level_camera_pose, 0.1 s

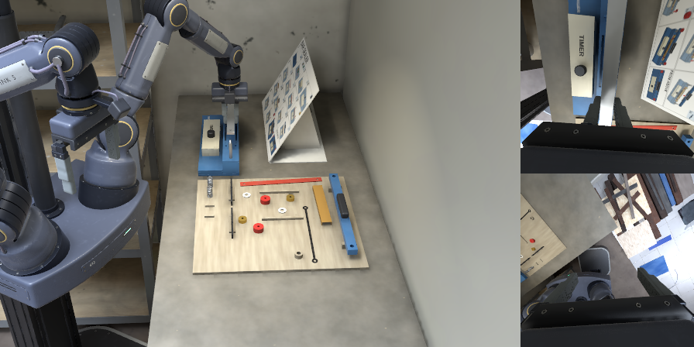R -292 617 919, 0 100 0, -45 0 -89, 110. L -91 995 1768, 1 100 0, 100 -1 3, 23. Base. Camera 1138, 0 56 83, 100 0 0
R427654480500600500455500411110 L477749692501600500600499503023 B500500500

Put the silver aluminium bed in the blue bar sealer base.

L477755694501600500600499503015
